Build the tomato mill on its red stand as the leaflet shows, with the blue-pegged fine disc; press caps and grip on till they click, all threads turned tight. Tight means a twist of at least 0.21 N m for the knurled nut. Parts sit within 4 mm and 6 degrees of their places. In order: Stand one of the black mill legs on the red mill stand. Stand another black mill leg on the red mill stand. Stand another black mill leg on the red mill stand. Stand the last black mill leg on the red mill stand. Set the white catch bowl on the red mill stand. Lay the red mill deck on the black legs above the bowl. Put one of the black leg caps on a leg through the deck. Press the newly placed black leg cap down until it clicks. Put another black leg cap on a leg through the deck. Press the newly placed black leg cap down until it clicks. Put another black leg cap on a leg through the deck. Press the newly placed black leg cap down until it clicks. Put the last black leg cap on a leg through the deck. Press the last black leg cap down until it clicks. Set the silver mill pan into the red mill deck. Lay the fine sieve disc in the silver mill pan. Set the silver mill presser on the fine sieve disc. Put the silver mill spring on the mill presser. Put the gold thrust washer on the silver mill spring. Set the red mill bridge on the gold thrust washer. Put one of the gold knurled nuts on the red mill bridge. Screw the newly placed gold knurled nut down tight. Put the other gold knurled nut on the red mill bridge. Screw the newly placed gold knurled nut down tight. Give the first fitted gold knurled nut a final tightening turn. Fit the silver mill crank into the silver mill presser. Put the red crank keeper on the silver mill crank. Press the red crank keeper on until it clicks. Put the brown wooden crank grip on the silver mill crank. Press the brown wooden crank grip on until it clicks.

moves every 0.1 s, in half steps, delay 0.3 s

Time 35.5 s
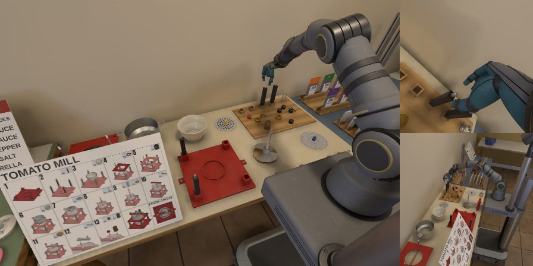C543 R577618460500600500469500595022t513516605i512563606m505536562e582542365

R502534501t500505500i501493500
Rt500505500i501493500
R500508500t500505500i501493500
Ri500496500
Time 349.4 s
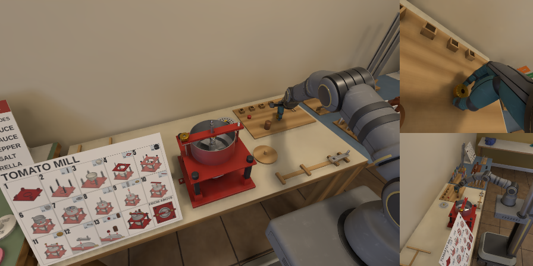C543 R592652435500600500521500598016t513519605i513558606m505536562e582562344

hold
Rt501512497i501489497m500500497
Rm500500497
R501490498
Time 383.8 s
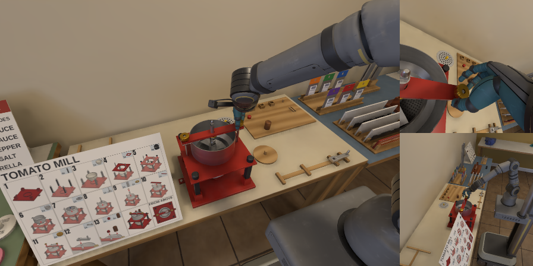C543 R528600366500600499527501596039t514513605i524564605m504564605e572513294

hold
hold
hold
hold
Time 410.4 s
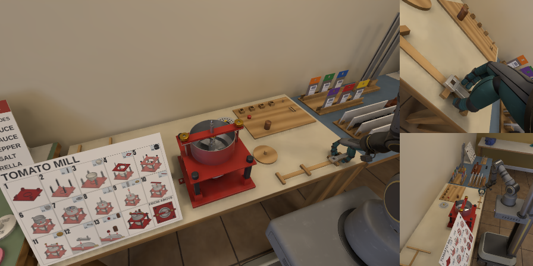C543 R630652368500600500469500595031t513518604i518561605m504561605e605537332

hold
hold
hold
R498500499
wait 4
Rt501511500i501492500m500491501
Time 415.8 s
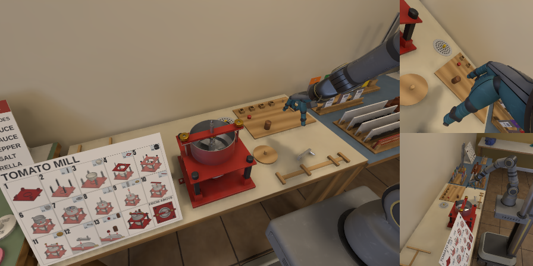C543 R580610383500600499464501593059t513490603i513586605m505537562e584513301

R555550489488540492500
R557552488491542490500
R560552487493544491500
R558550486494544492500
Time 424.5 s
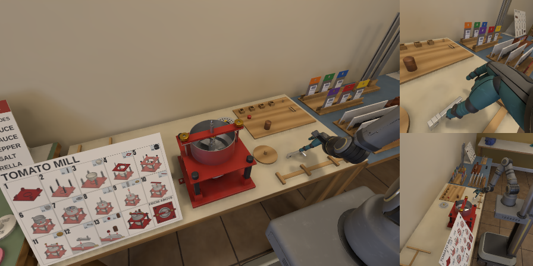C543 R599641377458582538567499575055t513493604i513586605m505536562e622532316

R482494521494458475500
R482496521492458474500
R480496521495458473500
R480496521495458473500
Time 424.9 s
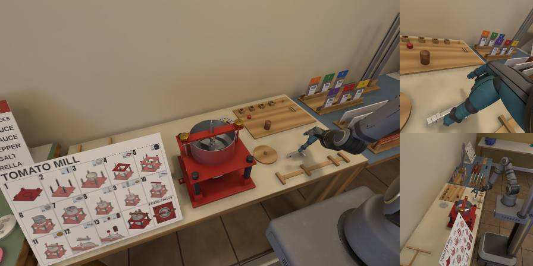C543 R596641380464589526547494588060t513489603i513587605m505536562e618530317

R480498521495458473500
R482498521495458473500
R480502521493458472500
R480506521493458472500
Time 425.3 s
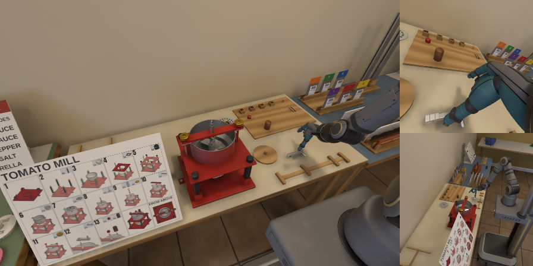C543 R593640383472595515525492597060t513489603i513587604m505536562e614528318

R480512521492458474500
R481516519494458475500
R481520517493460477500
R484520516495466479500
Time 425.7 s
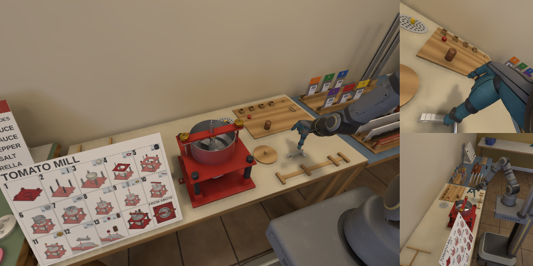C543 R591641386485599506501494600060t513489603i513587604m505536562e610528321

R487518512495474483500
R490512509498484489500
hold
hold
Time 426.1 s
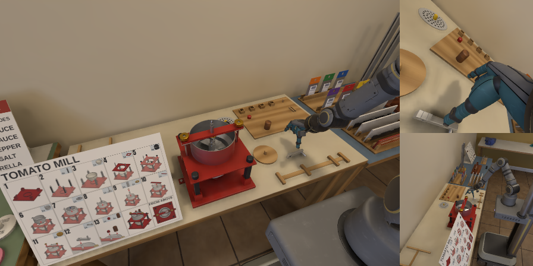C543 R588644389496600501479498598060t513489603i513587604m505536562e608531324

hold
hold
hold
Ri501502499m500500502
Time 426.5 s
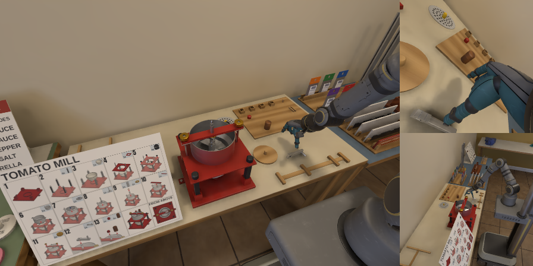C543 R588645389500600500474500597060t513489603i513587604m505536562e607531325

Ri502502500m499501515
Ri504502500m498516533
Ri504502500m498544539
Rm499547528
Rm500538510
Rm500519501
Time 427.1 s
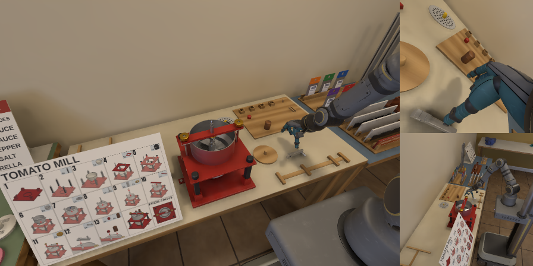C543 R588645389500600500474500597064t513489603i515589604m504542586e607531325

hold
hold
hold
R497510497500494500500
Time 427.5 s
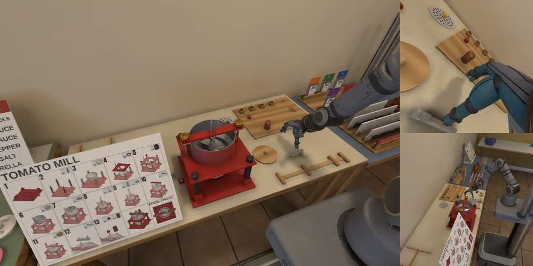C543 R588645389500600500474500597081t513489603i517589604m503588606e607531325

R494520492500488500500
R494528492
R496528494
R498524499
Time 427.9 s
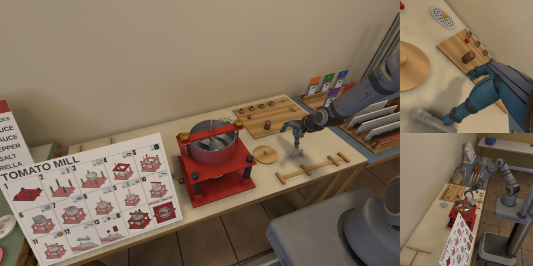C543 R587646389500600500472500596081t513489603i517589604m503589606e608532326

R498518499
R500514500
hold
R499504504
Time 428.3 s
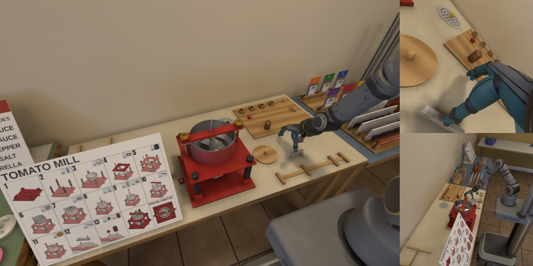C543 R587650388500600500469500595081t513489603i517589604m503589606e609535328

R498502506
R497502509
R494502511
R494502513t500502501
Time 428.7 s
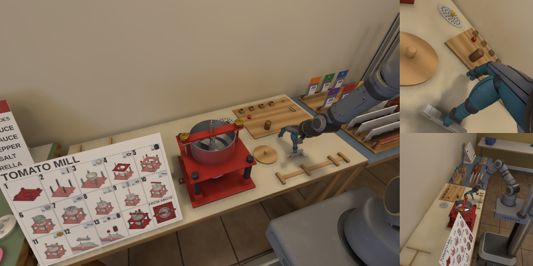C543 R587651388500600500469500595081t513488603i517589604m503589606e609536329

R493502514t500503501
R495502515
R495502515t501505502
R493500514502498501500
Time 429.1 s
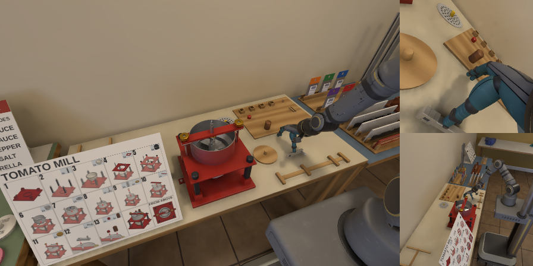C543 R586651390500600499469501595081t512487602i517589604m503589606e608536329

R493498514t501505502
R494494513
R495486509t500499500
R500476500
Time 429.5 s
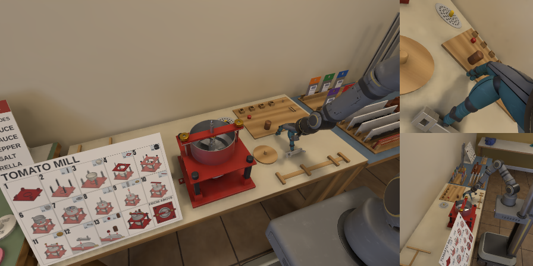C543 R585651392500600500469500595081t513491604i517589604m503589606e608537330

R505470485
R516470459500498500500t500499500
R526476437500496500500
R529482428
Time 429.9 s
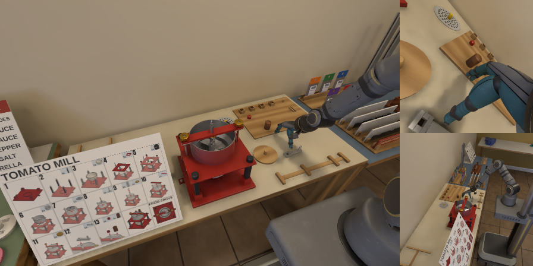C543 R584649393500600500468500595081t513490603i517589604m503589606e608535329

R528488431500496500500
R519494452
hold
hold
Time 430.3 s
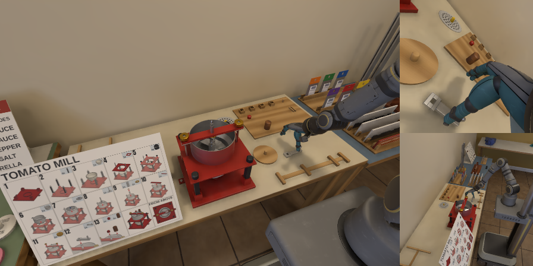C543 R588645383500600501467499594081t513490603i517589604m503589606e611530322

R501500498
hold
hold
hold
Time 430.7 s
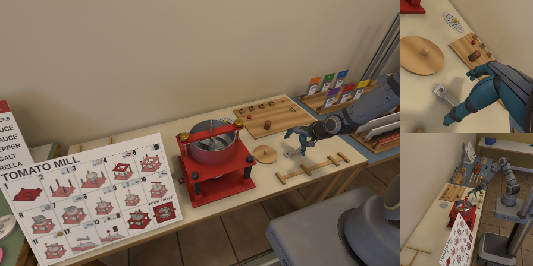C543 R589645379500600500466500594081t513490603i517589604m503589606e613529320

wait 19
R501502498t500505501i500496501m500499500
R502506494t500511501i500490501m500493500
R502512494498498499500t500515501i500486501m500488500
R501518496t500513500i500488500m500489500
R500520500t500511500i500489500m500489500
R499522502500500500500t500512500i500489500m500488500
R500522500t500513500i500488500m500488500
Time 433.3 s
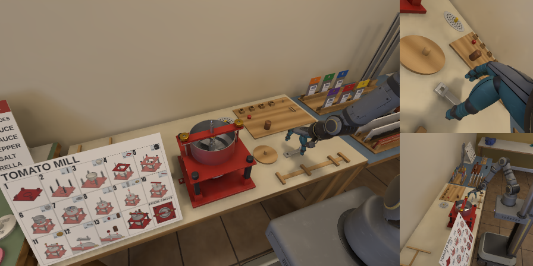C543 R590646378500600500466500594064t513502605i517577606m503581606e613530321

R500520500t500507500i500490500m500488500
R500518500i500494500m500494500
R500518500t500503500i500497500m500494500
R500516500t500502499i500498499m500499499
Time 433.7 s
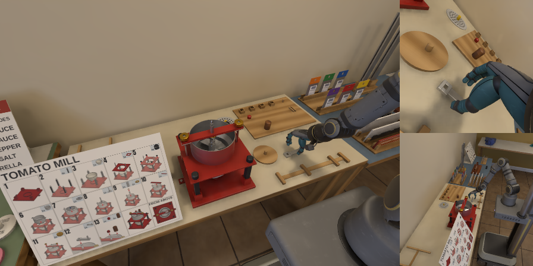C543 R590650378500600500465500594037t513516605i517563606m503567606e613532323

R500516500t500509498i500493499m500496499
R499514502t500501500i500499500m500499500
R499512502t500507499i500496499m500497499
R499508502t500497501i501503500m500499500
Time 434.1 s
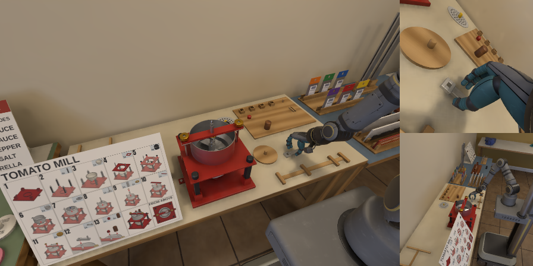C543 R590652378500600500466500594028t513519604i517558605m503561605e613534325

R500508500
hold
hold
R500502500
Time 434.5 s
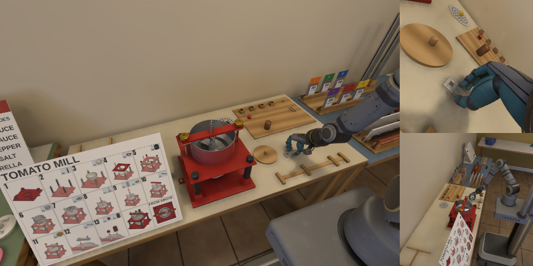C543 R589654379500600500466500594022t513523604i518556605m503558605e613536326

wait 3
Rt500503500i500499500m500498500
Rt500505500i500497500m500496500
Rm500496500
Rt500505500i500497501m500496501
Rt500505500i500497501m500496501
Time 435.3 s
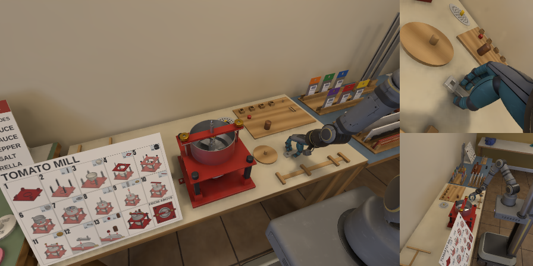C543 R590655378500600500466500594024t513521605i518558605m503558605e613536327

Rt500505500i500496500m500495500
Rt500506500i500494500m500494500
Rt500501500i500494500m500499500
Rt500503499i499498499m500498499
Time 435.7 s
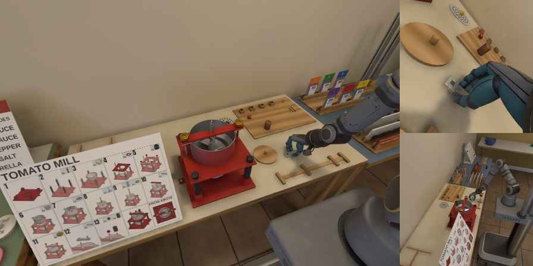C543 R589655378500600500466500594016t513525605i518554606m503553606e613536327

Rt500508497i499497498m500497498
Rt501511496i499496497
Rt501510497i500495498
hold
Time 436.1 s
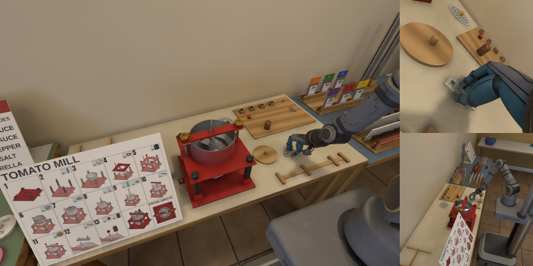C543 R589655379500600500466500594013t513525605i518551606m503551606e613536327

Rt500509498
hold
hold
R500498500
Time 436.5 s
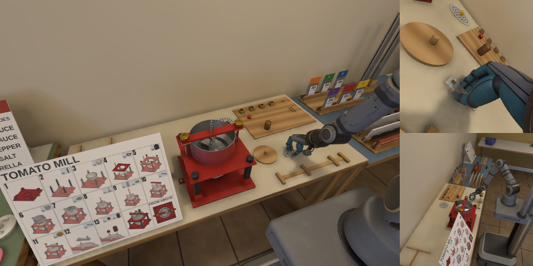C543 R589655378500600500466500594012t513527604i518552605m503551605e613536327

R500492500
R500486500
R502478501
R511472500
R522470497
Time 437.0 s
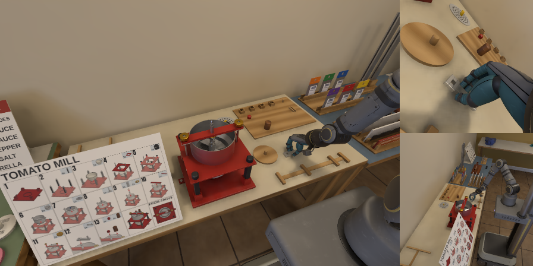C543 R589654378500600500466500594012t513527605i518552605m503551605e613535326

R546474490
R571480484500498500500
R595488478
R610494475500496500500
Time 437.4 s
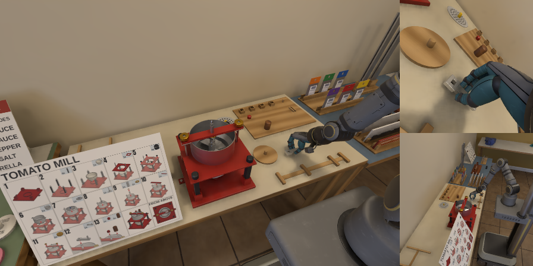C543 R591650378500600500466500594012t513527605i518552605m503551605e615532322

R620498472
R622500472500496500500
R619502474
R610502477e601588374
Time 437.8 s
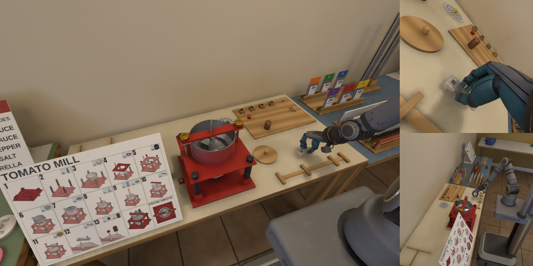C543 R605648374500600500464500593012t513527605i518552605m503551605e630535311

R591502481e568572396
R567504485e542556428
R541510491e523538459
R522512497e512526483
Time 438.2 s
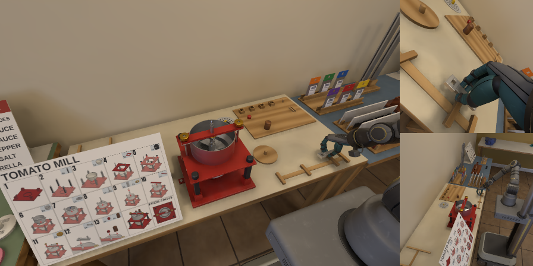C543 R623649370500600499463501593012t513527605i518552605m503551605e647547291

R509514499e505514498
R502512501e503508503
Re501504504
R499504502500498500500
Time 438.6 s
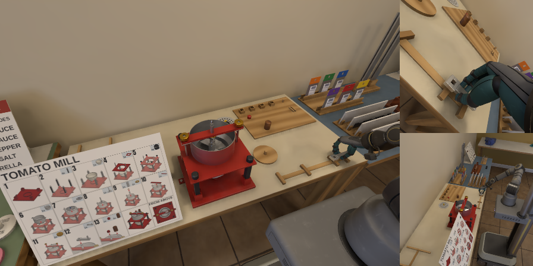C543 R630650368500600500463500593012t513527605i518552605m503551605e650552286

hold
hold
hold
hold
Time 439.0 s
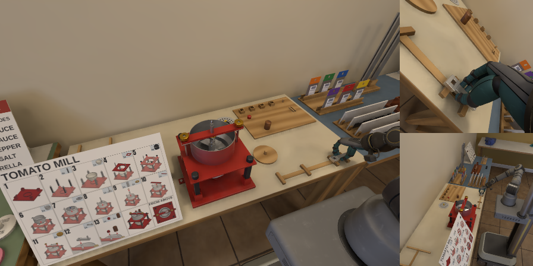C543 R631652368500600500463500593012t513527605i518552605m503551605e650553286

R500502500t500505499i500497500m500498500
Rt500499500i500499500m500499500
R500504500i500501500m500501500
Rt500498500i500502500m500502500
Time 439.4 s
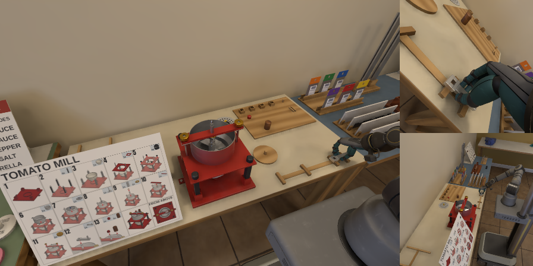C543 R631652368500600500462500593012t513527605i518552605m503551606e650554286

R497504501t500498500i500503500m500503500
R497504501t500498500i500503500m500503500
Rt500498500i500501500
hold
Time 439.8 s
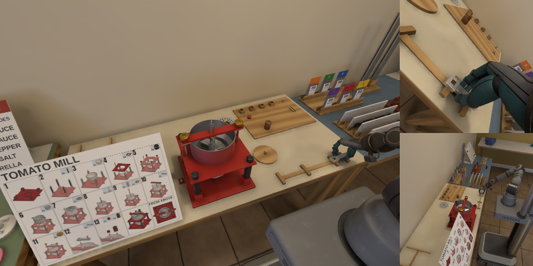C543 R631652368500600500462500593017t513525605i518554605m503553606e650554286

hold
Rt500505500i500497500m500496500
Rt500507500i500495500m500494500
Ri500494500m500494500
Rt500502499i500498499m500496499
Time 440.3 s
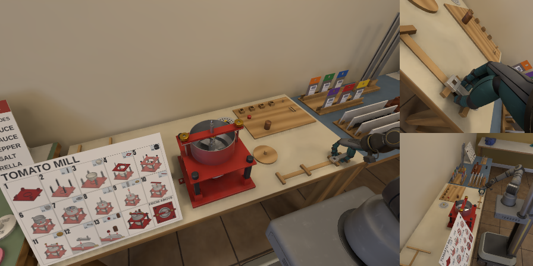C543 R630653368500600500462500593019t513523605i518554605m503555606e650554286

Rt500506498i499497499m500498498
Rt501511497i499495498m501497498
Rt501513496i499494498
Rm500496499
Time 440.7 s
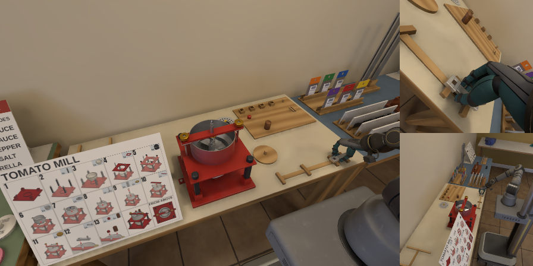C543 R630653368500600500462500593013t513526605i518552605m503551606e650554286

Rt501511497m500496498
Ri500493498m500495498
hold
hold
